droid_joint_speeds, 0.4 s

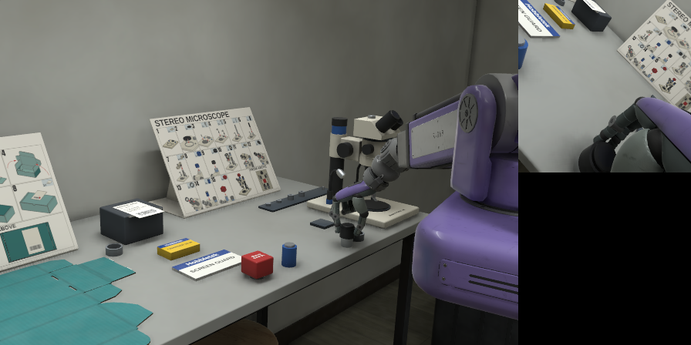R joints 52 71 58 37 -52 -70, 477 -384 45, 0 0 -100, 100 0 0, 30, tips 15 20 122, 24 65 123, 7 66 123, -8 29 66, -17 31 57. Torso joints 700. Base. Camera -58 901 530, 51 -82 -24, -85 -53 3

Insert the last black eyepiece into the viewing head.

[0.11, 0.13, -0.010, 0.07, -0.12, 0.07, 0.83, 0.000, 0.000, 0.000, 0.000, 0.000, 0.000, 0.000, 0.000, 0.000, 0.000, 0.001, -0.006, 0.000, 0.000, 0.000, 0.000, 0.000, 0.000, 0.000]
